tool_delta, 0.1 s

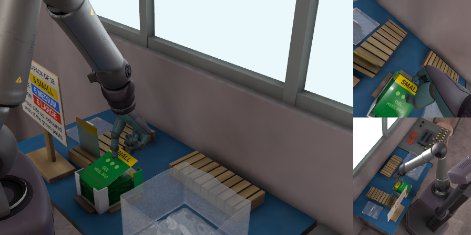R -136 600 912, -30 91 -28, 68 41 61, 14, tips 15 26 124, 15 68 125, 7 44 69, -10 41 62, -22 40 56. Base. Camera 707, 0 48 88, 100 -1 0

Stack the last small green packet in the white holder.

R501514519493500499501t500499500i500500500m500500502r500500502l501500502
